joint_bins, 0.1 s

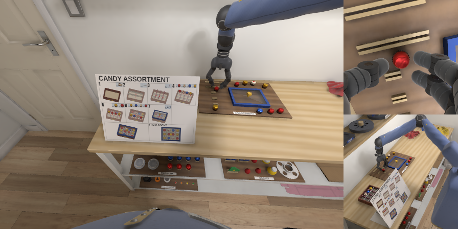R joints 117 23 -129 88 -69 24 -106, 863 -199 58, -2 -8 -100, -24 -97 9, 33, tips 0 -28 177, 15 27 178, -15 27 178. Torso joints 520. Base. Camera 135 5 554, 66 8 -75, 11 -99 0

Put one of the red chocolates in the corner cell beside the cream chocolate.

126 128 128 128 129 127 128 55 128 128 128 128 128 128 128 128 128 128 128 128 128
